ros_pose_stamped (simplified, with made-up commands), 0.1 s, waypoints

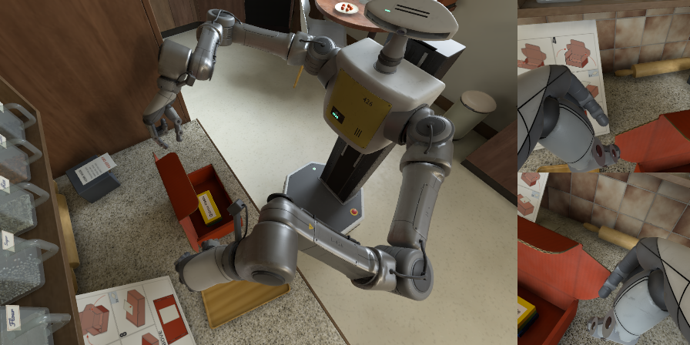R 706 -200 1093, 2 37 -93, 100 6 4, 16, tips 15 28 134, 17 73 136, 7 47 80, -11 43 71. L 783 145 1113, 1 -56 -83, -100 -2 0, 15, tips 15 -28 134, 16 -72 135, 7 -47 80, -10 -43 71. Base. Camera 732 325 1647, -29 -44 -85, -84 55 0
right_pose: {position: {x: 0.7062, y: -0.2000, z: 1.0932}, orientation: {x: -0.672, y: -0.717, z: -0.143, w: 0.122}}
right_gripper: {position: 0.0155}
right_thumb: {thumb_x: 0.0149, thumb_y: 0.0283, thumb_z: 0.1344}
right_index: {index_x: 0.0166, index_y: 0.0732, index_z: 0.1359}
right_middle: {middle_x: 0.0067, middle_y: 0.0469, middle_z: 0.0797}
right_ring: {ring_x: -0.0112, ring_y: 0.0434, ring_z: 0.0712}
left_pose: {position: {x: 0.7828, y: 0.1453, z: 1.1131}, orientation: {x: 0.683, y: -0.670, z: 0.208, w: 0.202}}
left_gripper: {position: 0.0150}
left_thumb: {thumb_x: 0.0149, thumb_y: -0.0284, thumb_z: 0.1342}
left_index: {index_x: 0.0162, index_y: -0.0723, index_z: 0.1355}
left_middle: {middle_x: 0.0071, middle_y: -0.0469, middle_z: 0.0802}
left_ring: {ring_x: -0.0105, ring_y: -0.0433, ring_z: 0.0714}
base: {forward: 0.0000, left: 0.0000, turn_left: 0.000}

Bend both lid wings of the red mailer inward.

right_pose: {position: {x: 0.7614, y: -0.2101, z: 1.1114}, orientation: {x: -0.714, y: -0.640, z: -0.212, w: 0.189}}
right_gripper: {position: 0.0164}
right_thumb: {thumb_x: 0.0150, thumb_y: 0.0284, thumb_z: 0.1344}
right_index: {index_x: 0.0164, index_y: 0.0728, index_z: 0.1358}
right_middle: {middle_x: 0.0066, middle_y: 0.0473, middle_z: 0.0791}
right_ring: {ring_x: -0.0111, ring_y: 0.0434, ring_z: 0.0713}
left_pose: {position: {x: 0.7825, y: 0.1452, z: 1.1134}, orientation: {x: 0.682, y: -0.672, z: 0.210, w: 0.197}}
left_thumb: {thumb_x: 0.0147, thumb_y: -0.0283, thumb_z: 0.1341}
left_index: {index_x: 0.0159, index_y: -0.0728, index_z: 0.1355}
left_middle: {middle_x: 0.0069, middle_y: -0.0467, middle_z: 0.0797}
left_ring: {ring_x: -0.0105, ring_y: -0.0433, ring_z: 0.0718}
base: {forward: -0.0001, left: -0.0001, turn_left: 0.000}
